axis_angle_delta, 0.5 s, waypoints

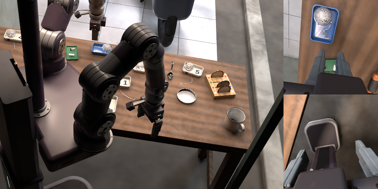R 318 -147 1035, 0 0 -100, 0 -100 0, 94. L 413 490 929, 1 2 -100, -56 -83 -2, 24. Base. Camera -331 -893 2302, 41 52 -75, 86 -50 12

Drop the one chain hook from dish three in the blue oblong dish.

right position: 0.0 0.0 0.0; rotation: 0.28 -0.96 0.07 0.1
left position: -1.5 -1.4 2.3; rotation: -0.67 0.74 -0.03 0.4
base: 0.0 0.0 0.0
